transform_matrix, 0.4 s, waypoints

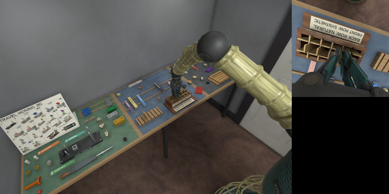R 628 -639 91, 0 0 -100, 72 70 1, 12. Base. Camera 590 233 954, 23 -67 -71, -97 -21 -11
matrix: -0.697 0.718 0.003 0.628 0.718 0.697 0.004 -0.639 0.001 0.005 -1.000 0.091; gripper: 0.012
base: 0.000 0.000 0.000

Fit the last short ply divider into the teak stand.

matrix: -0.696 0.718 -0.001 0.674 0.718 0.696 -0.003 -0.596 -0.002 -0.003 -1.000 0.117; gripper: 0.016
